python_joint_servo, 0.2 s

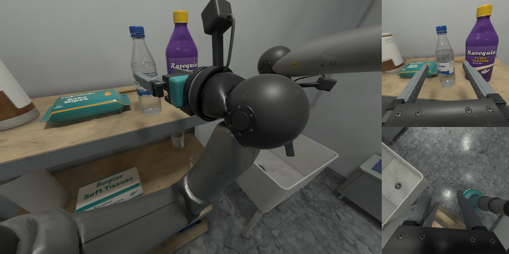R joints 120 14 -125 78 -68 98 152, 445 -148 1240, -9 -45 -89, -98 19 0, 55. L joints 43 -14 -39 133 89 109 3, 350 187 1426, 58 82 -4, 82 -58 -2, 80. Torso joints 428. Head 19 35. Camera 93 28 1495, 77 27 -57, 33 -95 0
right.servo_j([2.102, 0.252, -2.177, 1.365, -1.182, 1.705, 2.646])
right.gripper.move(0.055)
left.servo_j([0.748, -0.236, -0.677, 2.326, 1.558, 1.907, 0.057])
left.gripper.move(0.080)
torso.move(0.428)
head.move(0.333, 0.612)

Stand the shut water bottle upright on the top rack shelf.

right.servo_j([2.102, 0.253, -2.177, 1.368, -1.182, 1.704, 2.648])
left.servo_j([0.758, -0.233, -0.694, 2.319, 1.548, 1.929, 0.058])
head.move(0.336, 0.614)
